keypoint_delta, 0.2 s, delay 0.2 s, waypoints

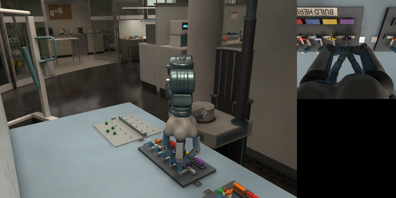R 92 435 662, 0 100 -1, -22 -1 -98, 6, tips 0 -11 156, 13 0 156, 0 14 157, -13 0 156. Base. Camera 502, -1 32 95, 100 3 0

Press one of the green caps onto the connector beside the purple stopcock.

R499510498499499498501500510t500531477i457500461m500456461r543501461 B500500500
